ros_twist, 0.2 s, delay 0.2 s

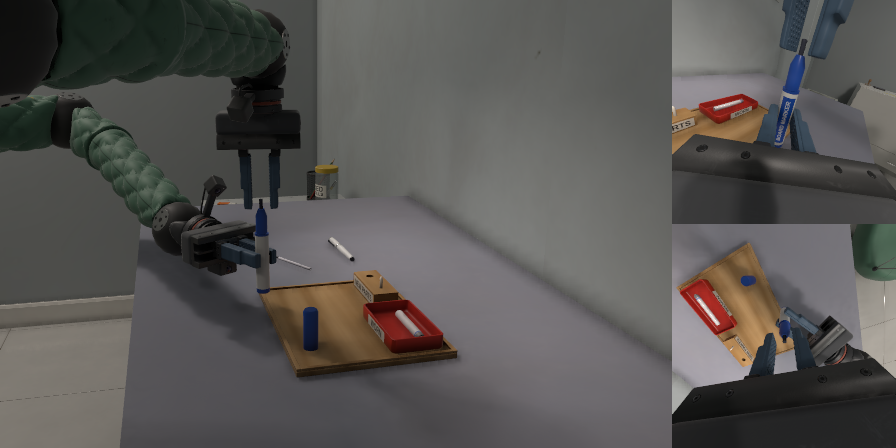R 803 -47 197, 1 0 -100, -98 20 -1, 24. L 801 -43 111, 49 -87 0, -87 -49 0, 18. Camera 645 -961 411, 27 93 -26, 96 -28 1

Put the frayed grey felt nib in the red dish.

right_twist: {linear: {x: -0.001, y: 0.002, z: 0.002}, angular: {x: 0.00, y: 0.00, z: 0.00}}
right_gripper: {position: 0.000}
left_twist: {linear: {x: 0.000, y: 0.000, z: 0.000}, angular: {x: 0.00, y: 0.00, z: 0.00}}
left_gripper: {position: 0.000}
